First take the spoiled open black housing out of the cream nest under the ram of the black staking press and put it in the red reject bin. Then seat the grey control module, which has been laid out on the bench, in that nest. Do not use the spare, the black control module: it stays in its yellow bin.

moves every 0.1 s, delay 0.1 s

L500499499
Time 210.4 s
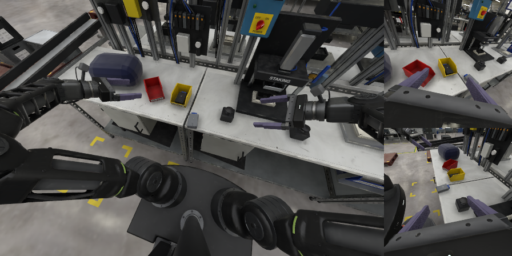C559 R575610333432560541539482590110e590541232 L436610368566549557565500424110e425545259

R504502504500503501500
R509507511500509501500
R513511516501513502500
R517514520501516503500
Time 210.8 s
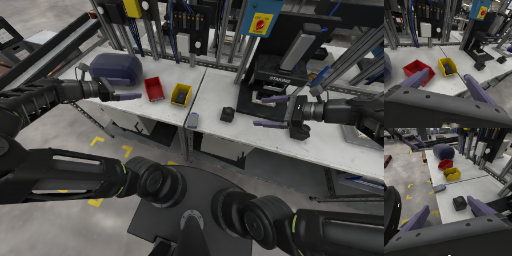C559 R578613338436559549549483585110e590541234 L436610368566549557565500424110e425545259

R519515522501518503500
R519515523501518502500
R519515523501518502500
R519515522501518503500
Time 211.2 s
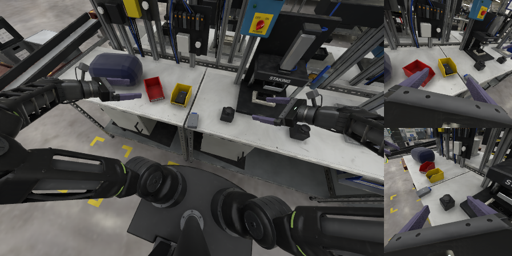C559 R587620349449556565571485569110e590540238 L436610368566549557565500424110e425545259

R519515522501518503500
R520515522501518503500
R519515521501518502500
R520515521501518502500
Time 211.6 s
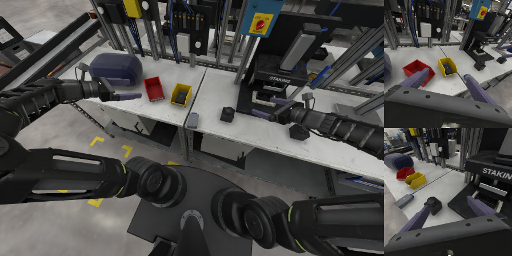C559 R595627359466553578588488547110e589540245 L436610368566549557565500424110e425545259

R520515521501518503500
R520515521501518503500
R520514521501518502500
R520514521501519502500
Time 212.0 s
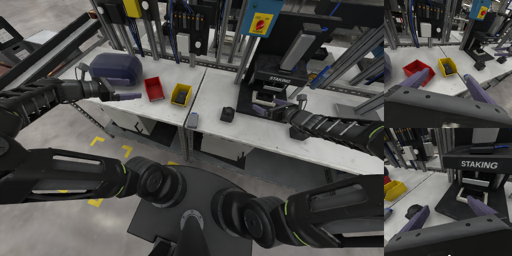C559 R604634368486551585597492521110e587541255 L436610368566549557565500424110e425545259

R520515520501519503500
R520515520501518503500e486506533
R519514520501518502500e482507535
R519513520501517502500
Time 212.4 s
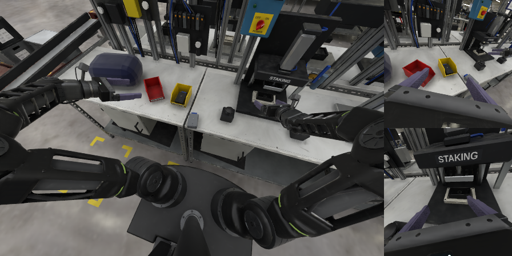C559 R612642377507551586600497493110e582544269 L436610368566549557565500424110e425545259

R518511517502516502500
R515509514502514501500
R510507510501510501500
R507504507501506501500
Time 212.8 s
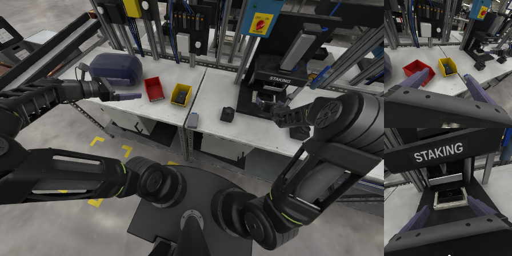C559 R619647384523550583596500474110e576548280 L436610368566549557565500424110e425545259

R504501504501504500500
R502499501
hold
R501500499500500500500
